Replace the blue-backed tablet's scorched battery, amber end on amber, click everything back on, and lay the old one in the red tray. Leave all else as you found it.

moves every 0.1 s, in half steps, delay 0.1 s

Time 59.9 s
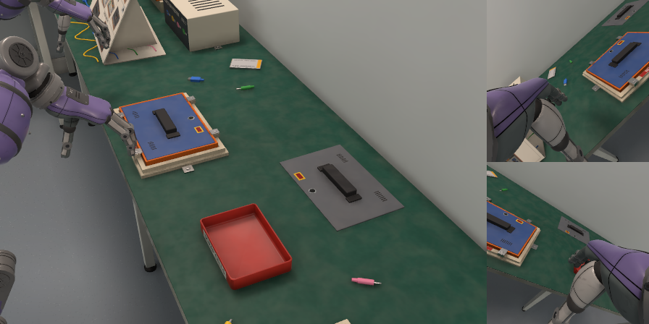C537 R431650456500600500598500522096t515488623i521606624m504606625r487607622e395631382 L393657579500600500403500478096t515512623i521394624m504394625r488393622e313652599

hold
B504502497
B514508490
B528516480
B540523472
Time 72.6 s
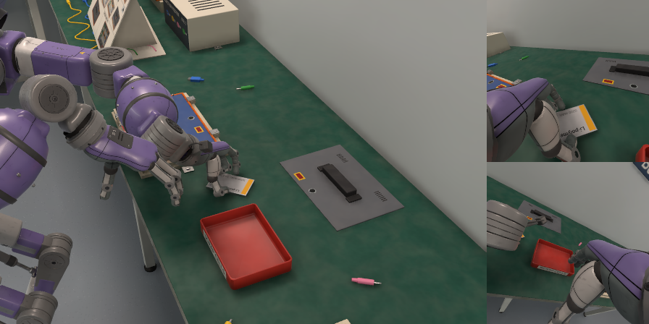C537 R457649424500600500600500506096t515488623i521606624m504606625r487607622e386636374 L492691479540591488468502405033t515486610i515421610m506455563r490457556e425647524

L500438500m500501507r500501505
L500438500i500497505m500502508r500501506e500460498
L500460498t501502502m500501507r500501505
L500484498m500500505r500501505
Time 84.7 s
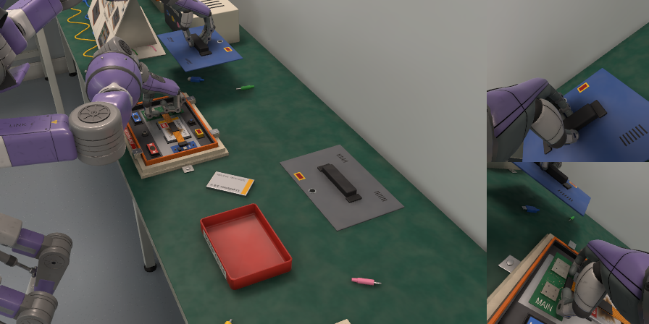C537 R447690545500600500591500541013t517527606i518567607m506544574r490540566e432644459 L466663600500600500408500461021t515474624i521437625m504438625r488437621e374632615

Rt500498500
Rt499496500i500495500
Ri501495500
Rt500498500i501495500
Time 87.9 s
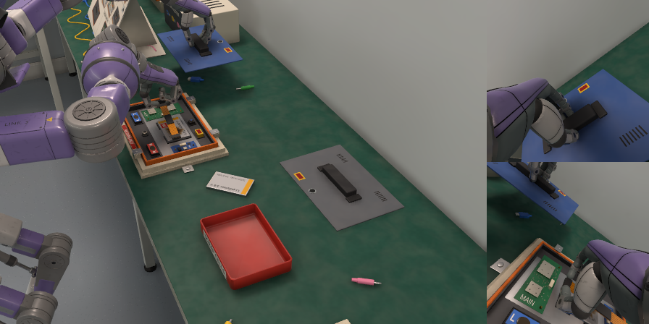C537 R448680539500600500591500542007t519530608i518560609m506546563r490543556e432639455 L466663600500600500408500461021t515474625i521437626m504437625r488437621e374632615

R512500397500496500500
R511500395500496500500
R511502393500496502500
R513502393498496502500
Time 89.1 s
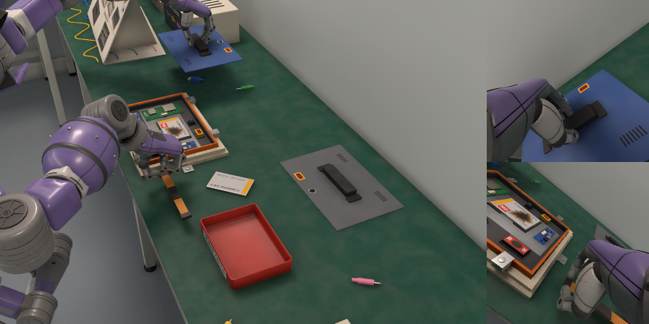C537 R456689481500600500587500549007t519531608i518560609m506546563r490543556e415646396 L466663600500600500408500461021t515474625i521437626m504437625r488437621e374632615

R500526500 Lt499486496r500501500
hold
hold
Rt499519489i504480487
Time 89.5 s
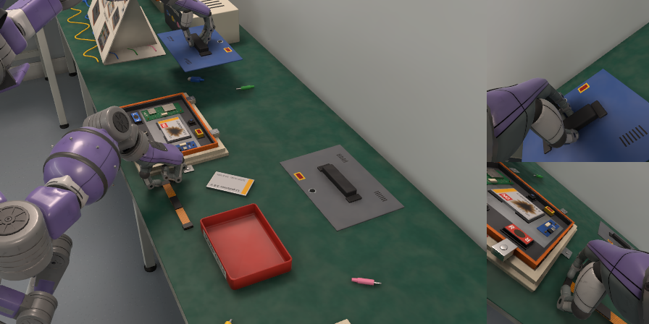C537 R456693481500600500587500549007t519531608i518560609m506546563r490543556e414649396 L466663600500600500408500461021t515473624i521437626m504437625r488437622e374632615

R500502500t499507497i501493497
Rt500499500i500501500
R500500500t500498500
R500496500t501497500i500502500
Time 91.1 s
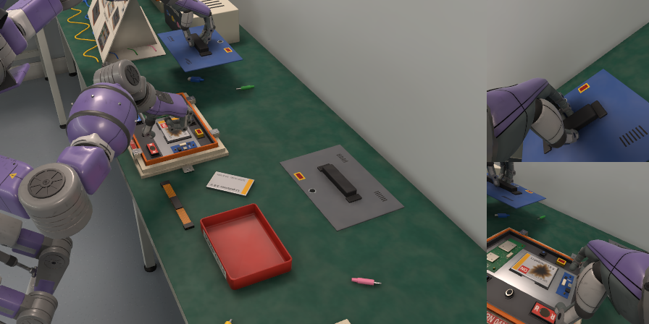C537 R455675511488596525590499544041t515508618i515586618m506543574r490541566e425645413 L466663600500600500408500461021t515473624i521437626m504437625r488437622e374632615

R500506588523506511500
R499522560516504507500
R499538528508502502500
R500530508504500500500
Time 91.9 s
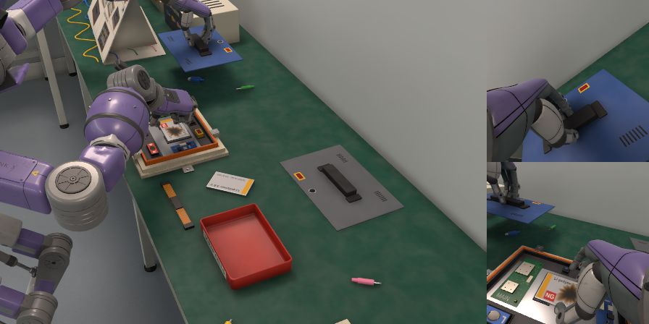C537 R455681528483591539591500541042t515508618i515586618m506544574r490541566e429653425 L466663600500600500408500461021t515473624i521437626m504437625r488437622e374632615

R500526500
R500532498
R502526498
R500516500
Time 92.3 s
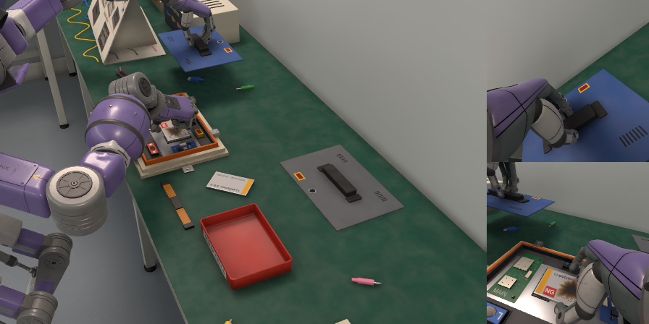C537 R455686528483591539591500541042t515508618i515586618m506544574r490541566e429655425 L466663600500600500408500461021t515473624i521437626m504437625r488437622e374632615

hold
R500502500
hold
Rt500502496i500497496
R496506506t500505492i500495492
R495510512i500495492
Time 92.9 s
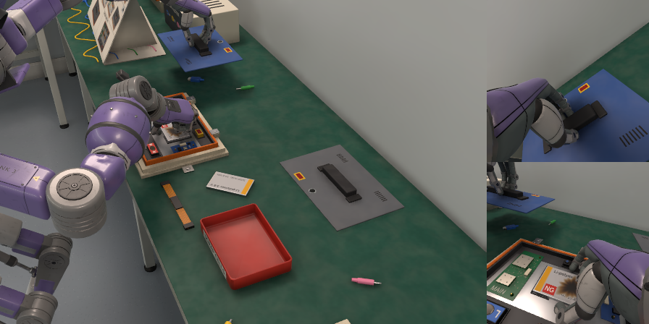C537 R455687528483591539591500541041t515509617i515585617m506544574r490541566e429656424 L466663600500600500408500461021t515473624i521437626m504437625r488437622e374632615

Rt501505493i501496493
Rt501505496i501495497
Rt500499501i501495498
Rt500501500i500499500
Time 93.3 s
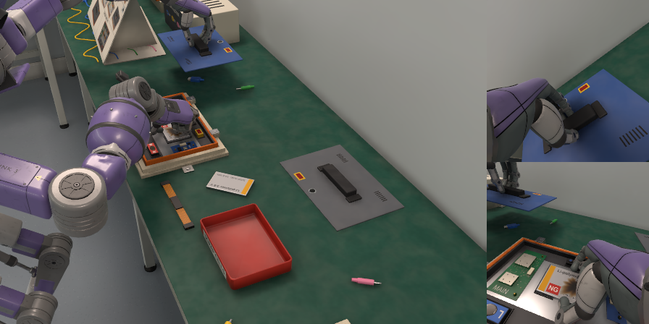C537 R454689529483591539591500541032t516515608i516579608m506544574r490541566e429657426 L466663600500600500408500461021t515473624i521437626m504437625r488437622e374632615

Rt500507498i501494498m500500499r500500499
Rt501514496i502489497m500500497r500500497
Rt501517495i502485495
Rm500500497r500500497
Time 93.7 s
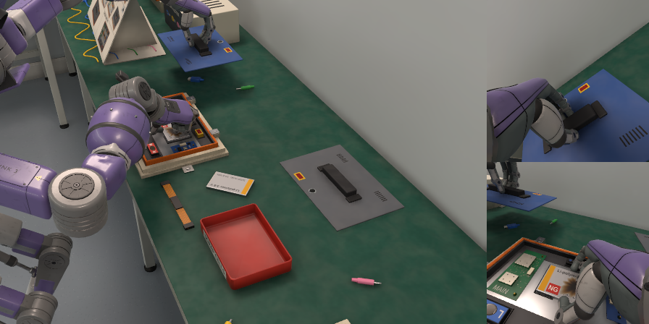C537 R454689529483591539591500541031t516515609i516579608m506544573r490541564e429657426 L466663600500600500408500461021t515473624i521437626m504437625r488437622e374632615

R500496502m500500497r500500497
R500492502m500500497
R500488502m500500497r500500497
R500482502
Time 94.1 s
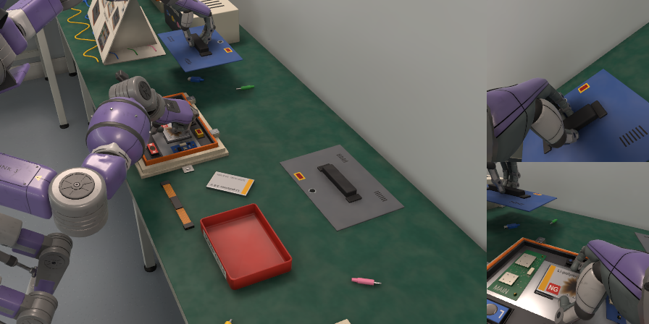C537 R454688529483591538591500541031t516515609i516579609m506544569r490541561e429657426 L466664600500600500408500461021t515473624i521437626m504437625r488437622e374632615

R500474500m500500497r500501497
R500466500
R500468500
Rm500500497r500501498
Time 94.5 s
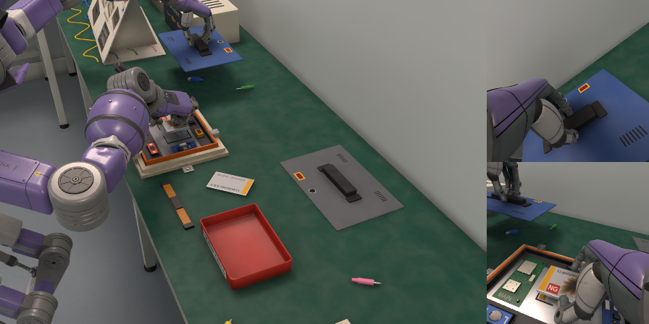C537 R454682529483591539591500541031t517515609i516579609m506544566r490542558e429654426 L466663600500600500408500461021t515473624i521437626m504437625r488437622e374632615

R500496498
hold
Rt499516495m500501499r499501499
hold
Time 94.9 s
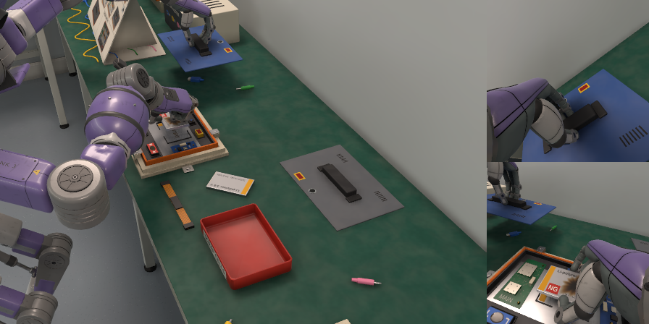C537 R454681529483591539591500541031t517515609i516579609m506544563r490542556e430653426 L466663600500600500408500461021t515473624i521437626m504437625r488437622e374632615

R500496500
R502476494500504500500
R507456484500508500500e499470488 Lt500486496m501506497
R518462459500518500500e495470472
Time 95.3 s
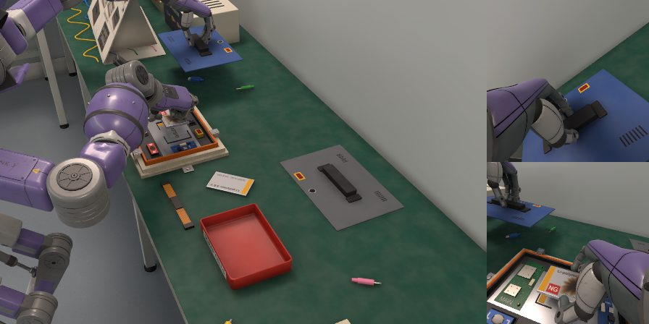C537 R455678528484591539592500540031t516516609i516579609m506545563r489543556e430652426 L466663600500600500408500461021t515473624i521437626m504437625r488437622e374632615

R527484435502530500500
R532498419502536500500
R534498418502536498500
R534498418500538498500
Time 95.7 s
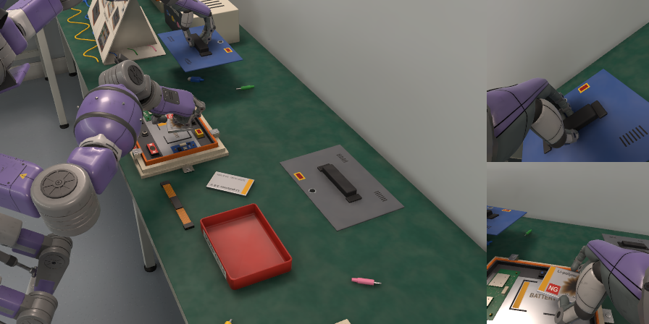C537 R461674515492590543598499519031t516516609i516579609m506545563r489543556e427649418 L466663600500600500408500461021t515473624i521437626m505437625r488437622e374632615

R534500418500538500500
R532502419502538500500
R534500418502538498500
R534500418500538498500
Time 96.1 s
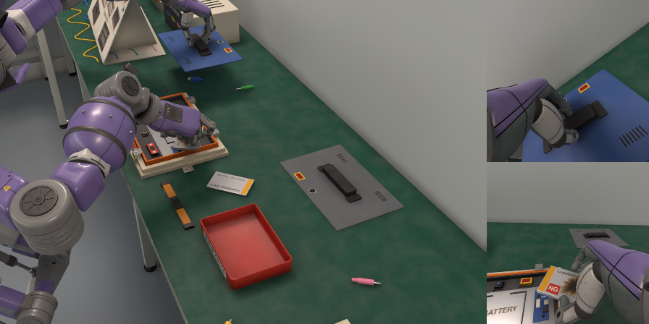C537 R469674498505590544600498491031t516516609i516579609m506545563r489543556e423649408 L466663600500600500408500461021t515473624i521437626m505437625r488437622e374632615

R533500421500536500500
R535500420502538500500
R535500420502538498500
R533500421500538498500
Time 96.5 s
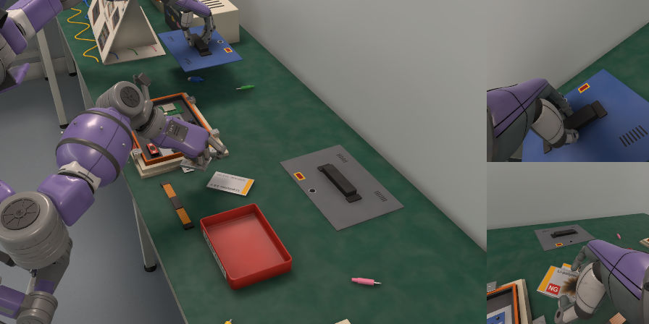C537 R477674480518589542593498464031t516516609i516579609m506545563r489543556e418649401 L466663600500600500408500461021t515473624i521437626m505437625r488437622e374632615

R533500421500536500500
R535500420502536500500
R535500420502538498500
R535500420500538498500e489492486
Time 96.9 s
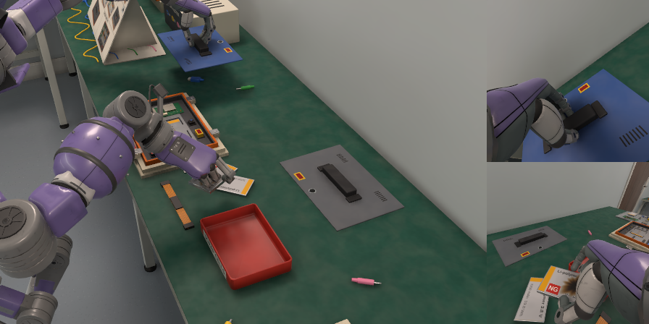C537 R485674463529588537581498441031t516516609i516579609m506545563r489543556e415649396 L466663600500600500408500461021t515473624i521437626m505437625r488437622e374632615

R535500422500538500500
R535498420500538500500
R535498420502538498500
R535498422502538498500
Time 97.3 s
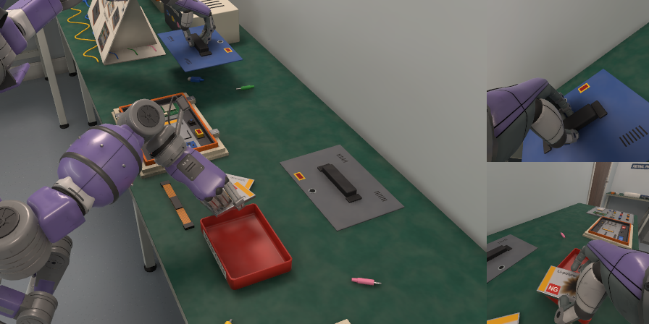C537 R492674446538588528561498421031t516516609i516579609m506545563r489543556e413648394 L466663600500600500408500461021t515473624i521437626m505437625r488437622e374632615

R531504429500534498500
R522520451500524500500
R513534471500514500500
R504526492
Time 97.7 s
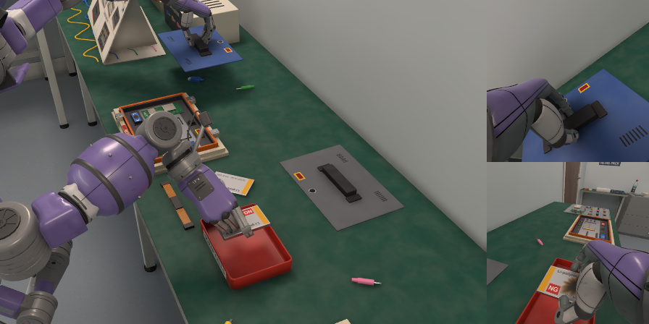C537 R499677433544588520543499410031t516516609i516579609m506545563r489543556e413648394 L466663600500600500408500461021t515473624i521437626m505437625r488437622e374632615

hold
hold
R500498500
R500502500
R502524500500502500500
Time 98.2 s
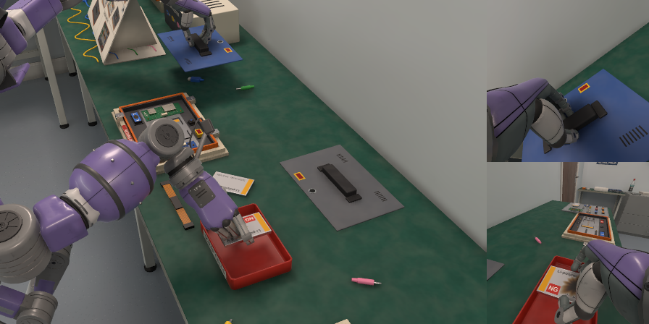C537 R499679432544588519542499409031t516516609i516579609m506545563r489543556e413650394 L466663600500600500408500461021t515473624i521437626m505437625r488437622e374632615

R502546500
R502552498
R502546498502502498500
R500528498
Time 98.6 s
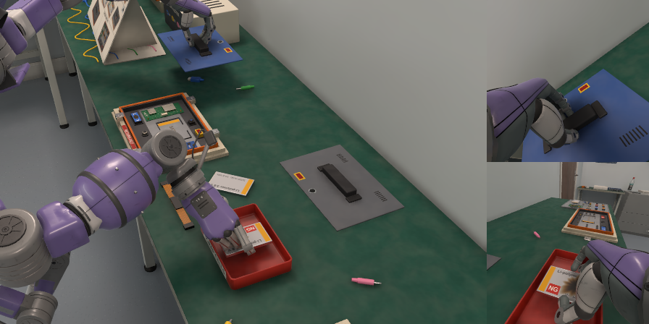C537 R499687432544588519541499409031t516516609i516579609m506545563r489543556e413653395 L466663600500600500408500461021t515473624i521437626m505437625r488437622e374632615

hold
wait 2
R500500500
Rt499508498i501491498
R500498502t500499500i500499500
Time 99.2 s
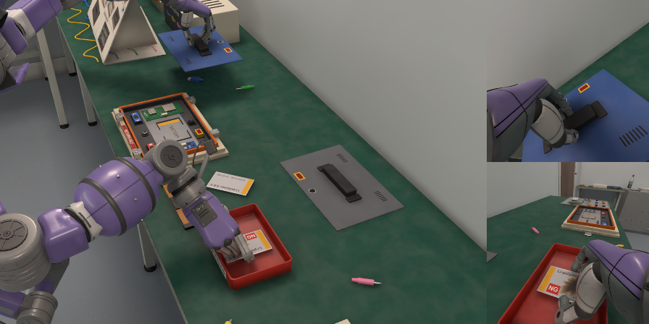C537 R499691432545587519540499408031t516516609i516579609m506545563r489543556e412655395 L466663600500600500408500461021t515473624i521437626m505437625r488437622e374632615

R500496500t500499502i500501502
R500496500t500500502i500502503
R500482500t500498505i499504505
R500456500t500497506i499505508m500499504r500499503 Lt501486496r500502499
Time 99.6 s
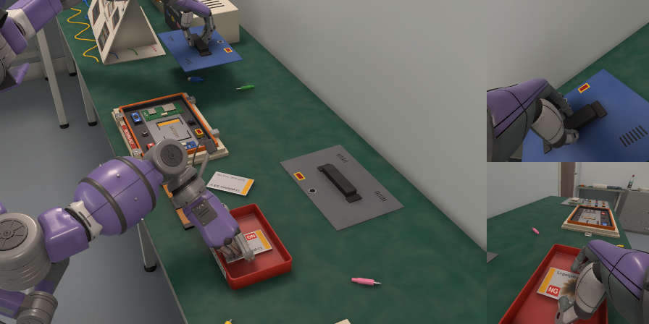C537 R499690432545587519540499408033t516515610i516580610m506545563r489543556e412654395 L466663600500600500408500461021t515473624i521437626m505437625r488437622e374632615

R498436510500504502500t500495505m500500506r500499505
R493432528500512502500m500500507
R492448552500522502500t500497502m500500506r501499505e544470552
R489476573500532504500m500499505r501499505e553462570
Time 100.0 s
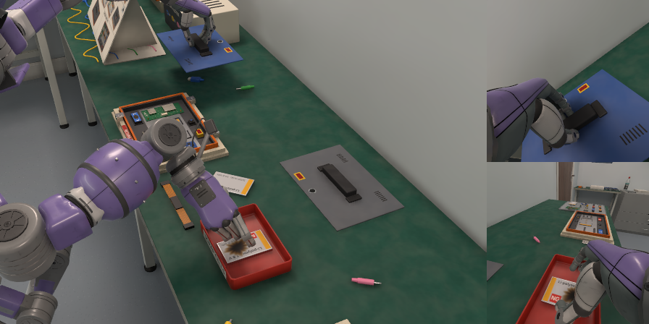C537 R499679435546587518537500407040t516510616i514585618m506544568r489542560e415650397 L466663600500600500408500461021t516473624i521437626m505437625r488438621e374632615

R487494581500536504500t499499501m500499504e556460586
R488498585498538504500r500499503e550462594
R488498583498538504500r500499502e544464602
R488500585500538504500e537460609
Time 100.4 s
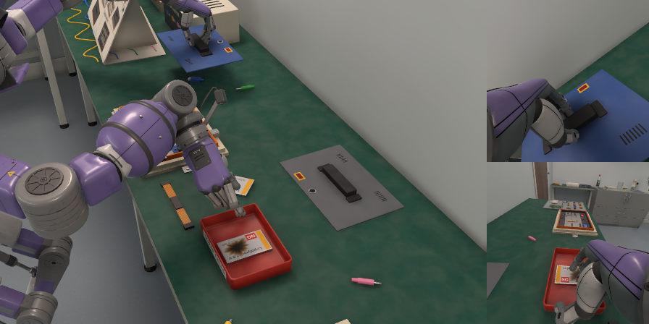C537 R496676451546588506513500401040t515509618i514585618m506543574r490541565e426642414 L466663600500600500408500461021t516473624i521437626m505437625r488438621e374632615

R488500587500538504500e527452613
R488500583500538504500e517448619
R487504579500538504500e505462618
R489510577500536504500e497480622
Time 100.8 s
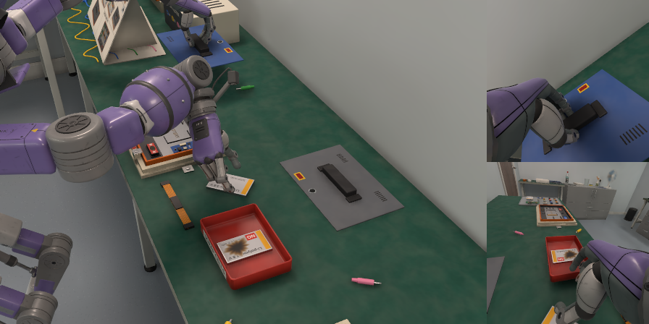C537 R493676468544590493484500401041t515509618i514585618m506543574r490540566e432633438 L466664600500600500408500461021t516473624i521437626m505437625r488438621e374632615

R492528556500526504500e492498592
R497548530e494506552
R498548508e499510516
R500526500502500500500e500506500
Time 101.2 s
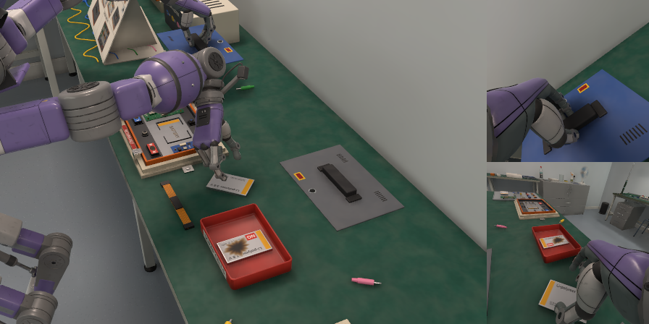C537 R492681479540590485466499406041t515509618i514585618m506543574r490540566e431631458 L466663600500600500408500461021t516473624i521437626m505437625r488438621e374632615

R500506500e500498498 Lt499486496m500505498r500501500
hold
hold
hold
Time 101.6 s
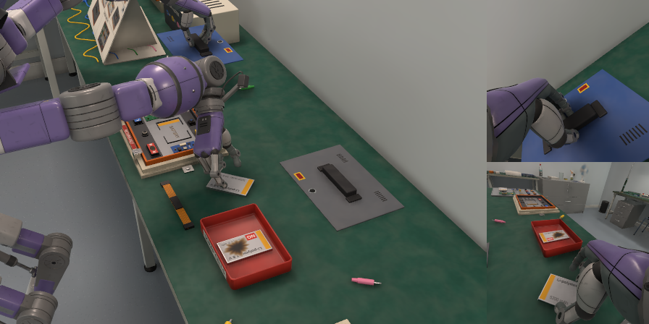C537 R492685479540591485466500406041t515509618i514585618m506543574r490540566e431631458 L466664600500600500408500461021t516473624i521437626m504437625r487437621e374632615

R500512500
R498526500
R498532502
R498526500
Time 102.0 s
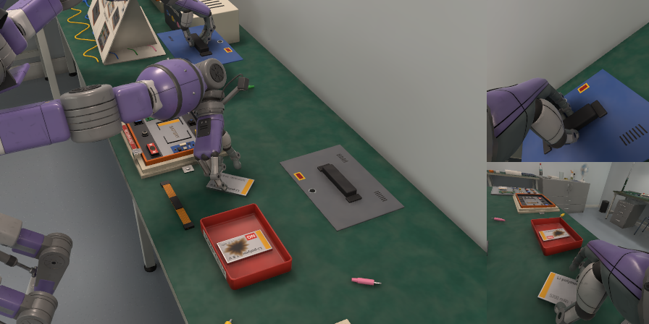C537 R491687479540591485466500406041t515509618i514585618m506543574r490540566e431633458 L466663600500600500408500461021t516473624i521437626m504437625r487437621e374632615

R500516500
hold
R500502500
Rt500499500
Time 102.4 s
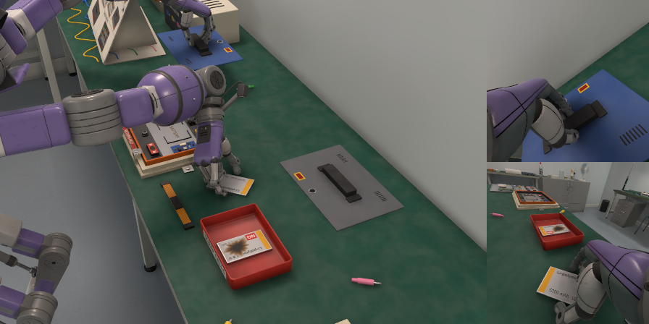C537 R491691480540591486466500406040t515509617i514585618m506543574r490540566e432635458 L466663600500600500408500461021t516473624i521437626m504437625r487437621e374632615

Rt500501497i501498496
R502504500t500504492i501496492
R502508500i501496492
Rt501505493i501496493
Rt501505496i501495496
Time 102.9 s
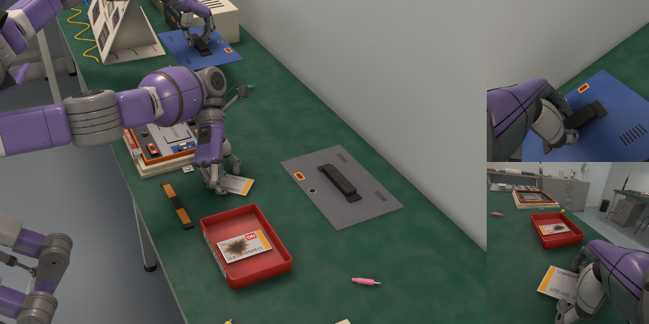C537 R491692480540591486466500406035t515512611i516581611m506543574r490540566e432635458 L466663600500600500408500461021t516473624i521437626m504437625r487437621e374632615

Rt501505497i501495498
Rt500503499i499500500
Rt499504499i500495499m500500499r500500499
Rt500507499i501491498m500500497r500500497
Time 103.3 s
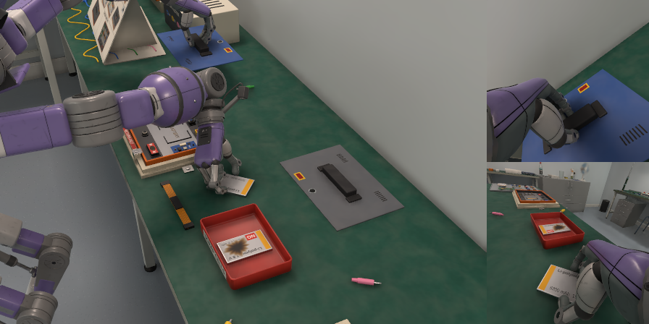C537 R491692480540591485466500406031t517515608i516580608m506543574r490540566e432635459 L466663600500600500408500461021t516473624i521437626m504437625r487437621e374632615

Rt500510498i502488497
R498494500m500500497r500500497
R500490500m500500497r500500497
R500486498m500500497
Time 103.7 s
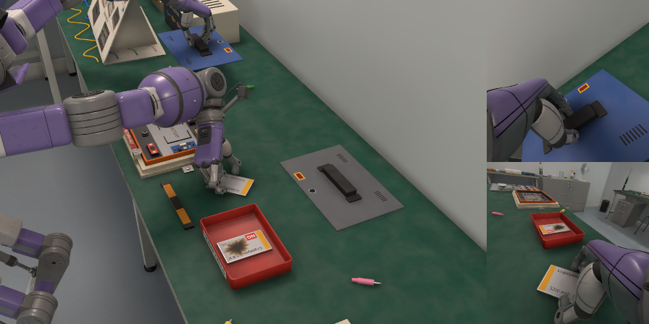C537 R491692480540591485466500406031t516515608i516579609m506543571r490540563e432635458 L466663600500600500408500461021t516473624i521437626m504437625r487437621e374632615

R500482500m500500497r500500497
R500472500 Lt498486496
R500464500m500500497r500501497
R498474500
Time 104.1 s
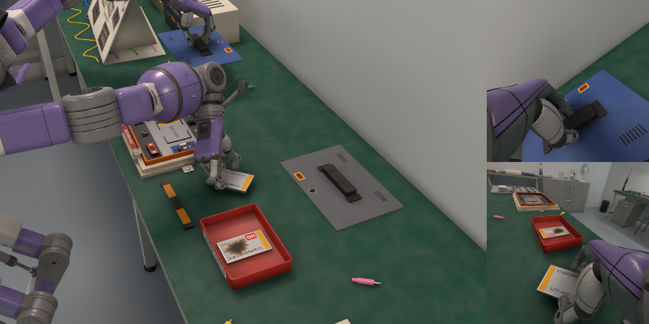C537 R491688480540591485466500406031t516515608i516579609m506543567r490540560e431633458 L466663600500600500408500461021t515473624i521437626m504437625r487437621e374632615

hold
Rm500501498r500501498
hold
R500496500
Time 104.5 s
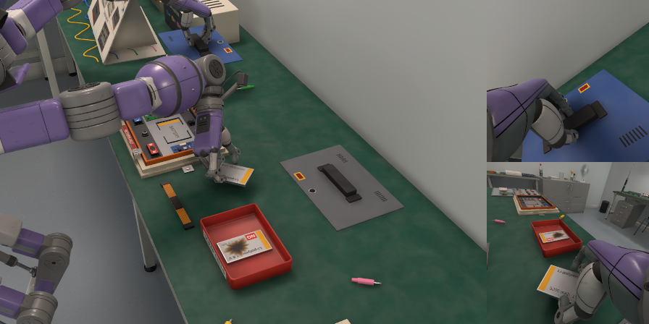C537 R491684480540591486466500406031t516515608i516579609m506544565r490542557e431631458 L466663600500600500408500461021t515473624i521437626m504437625r487437621e374632615

R498472502m500501498r500501499e496476506
R496448506500498500500e492458506
R490452510500486500500
R487474515500472500500
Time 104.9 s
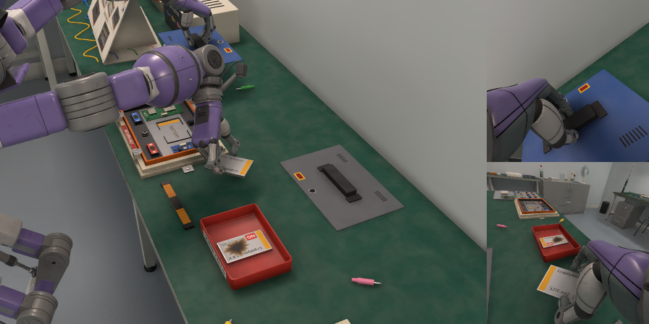C537 R491677481540591486467500406032t516515608i516579609m506545562r490543556e430627459 L466663600500600500408500461021t515473624i521437626m504437625r487437621e374632615

R483490519500466500500
R479496523500464500500
R479498525500464500500
R479500525500464500500
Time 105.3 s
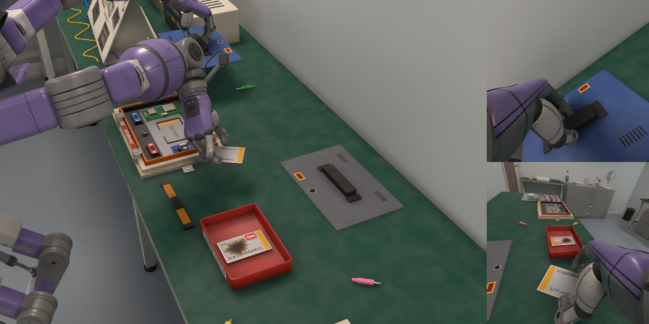C537 R487675485543590496492500400032t516515608i516579609m506545562r490543556e430621452 L466664600500600500408500461021t515473624i521437626m504437625r487437621e374632615

R481500523500464500500
R481500525502464502500
R481500525502464502500
R479500525500464500500
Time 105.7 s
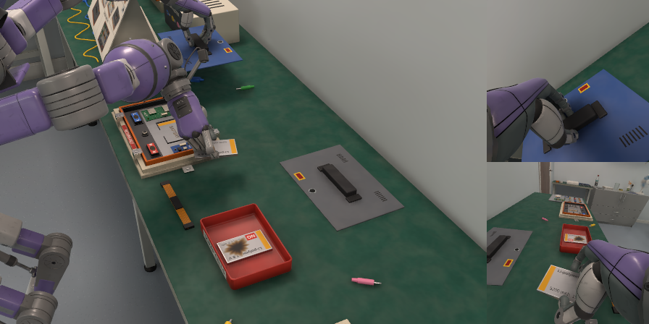C537 R483676491542591508518500402032t516515608i516579609m506545562r490543556e429618447 L466663600500600500408500461021t515473624i521437626m504437625r487437621e374632615

R481498523500464498500e497494474
R481498525500464500500e499500476
R481500523500464500500e497496476 Lt500486496r500502499
R481500525500464500500
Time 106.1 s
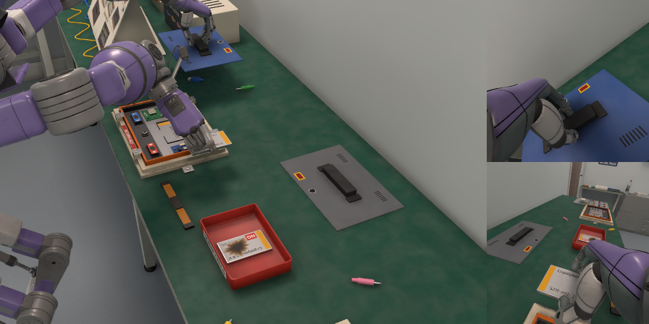C537 R478675497538590519544500410032t516515608i516579609m506545562r490543556e428616442 L466663600500600500408500461021t515473624i521437626m504437625r487437621e374632615

R481500525500464500500
R481498525502462500500
R481500523502464500500
R481500525500464500500
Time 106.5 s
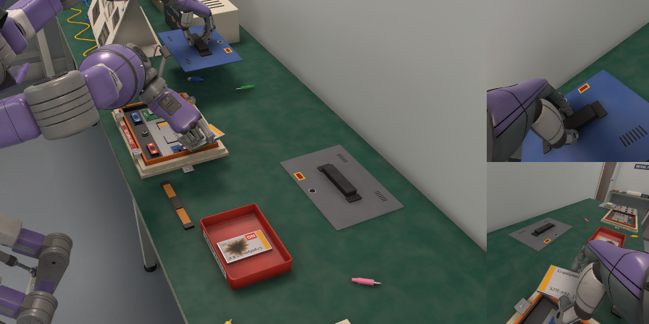C537 R474676502532590529567500425032t516515608i516579609m506545562r490543556e428615437 L466663600500600500408500461021t515473624i521437626m504437625r487437621e374632615

R481498525500464500500
R481498525500464500500
R483500525500464500500
R483500525500464500500
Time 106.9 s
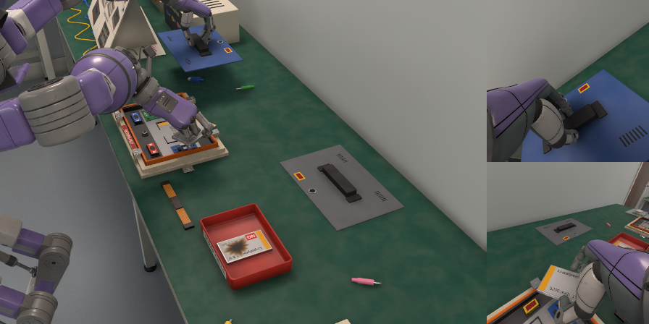C537 R470675508524590536584500445032t516515608i516579609m506545562r490543556e427615433 L466663600500600500408500461021t515473624i521437626m504437625r487437621e374632615

R483500525502462500500
R481498525502462500500
R481500527500464500500
R483500527500466500500
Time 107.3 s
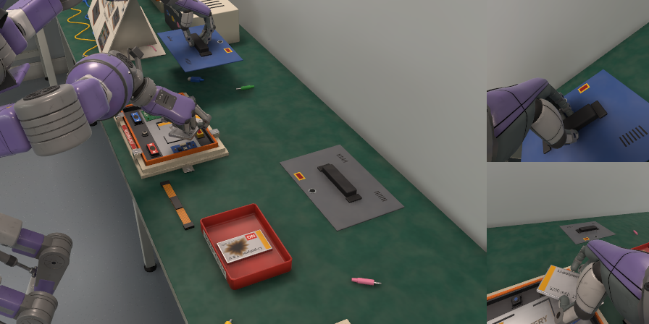C537 R466675513513590541595500470032t516515608i516579609m506545562r490543556e426616428 L466663600500600500408500461021t515473624i521437626m504437625r487437621e374632615

R483500527500464500500e497502486
R483500525500462500500e498502490
R483500525500464500500e498500490
R481500527502464502500
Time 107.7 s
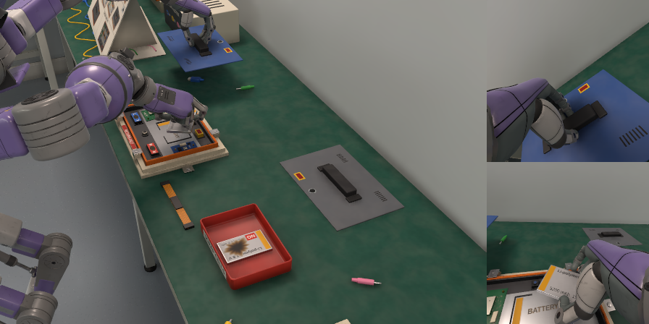C537 R462676519502590543600499496032t516515608i516579609m506545562r490543556e426617426 L466663600500600500408500461021t515473624i521437626m504437625r487437621e374632615

R481498527502464500500
R483498527500464500500
R485502525500464500500
R485508523500464500500
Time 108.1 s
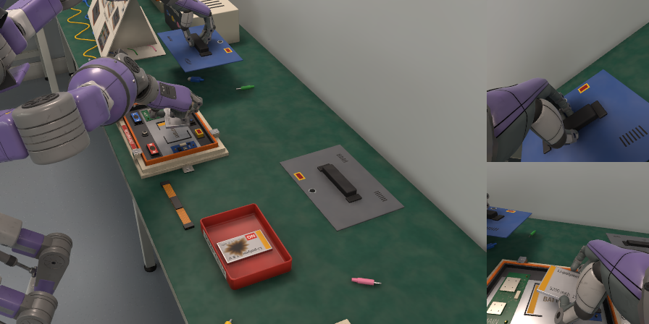C537 R457676525491590542597500522032t516515608i516579609m506545562r490543556e426618425 L466663600500600500408500461021t515473624i521437626m504437625r487437621e374632615

R487522521500470500500
R489538519502480500500
R493548512502490500500
R496544504500496500500
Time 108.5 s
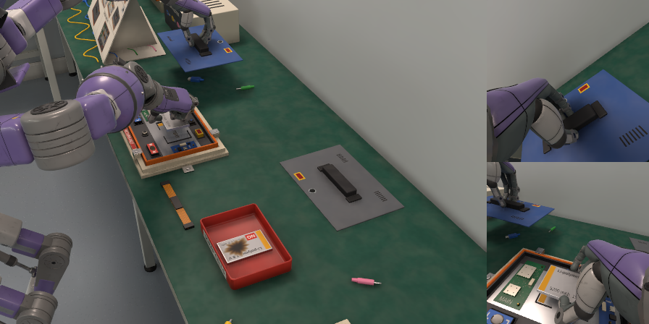C537 R454681529483590540591499541032t516515608i516579609m506545562r490543556e428622426 L466663600500600500408500461021t515473624i521437626m504437625r487437621e374632615

R498528500
hold
R500500498
hold
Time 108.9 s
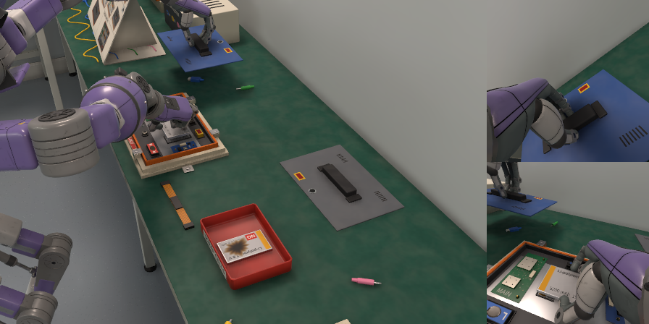C537 R454686529482590540591499542032t516515608i516579609m506545562r490543556e429626427 L466663600500600500408500461021t515473624i521437626m504437625r487437621e374632615

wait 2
R500502500
R502504500e500498502
R502506498e502500502
R500506500
